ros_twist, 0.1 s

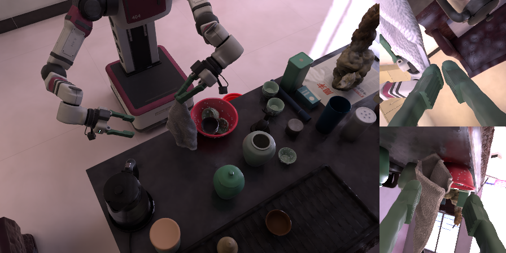R 505 -273 130, 36 79 -50, -91 42 0, 50. L 601 -114 300, 5 -87 -49, 92 -14 36, 2. Camera 1111 -378 1021, -47 28 -84, 50 86 0

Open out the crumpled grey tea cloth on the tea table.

right_twist: {linear: {x: 0.000, y: 0.000, z: 0.000}, angular: {x: 0.00, y: 0.00, z: 0.00}}
right_gripper: {position: 0.050}
left_twist: {linear: {x: 0.000, y: 0.000, z: 0.000}, angular: {x: 0.00, y: 0.00, z: 0.00}}
left_gripper: {position: 0.000}
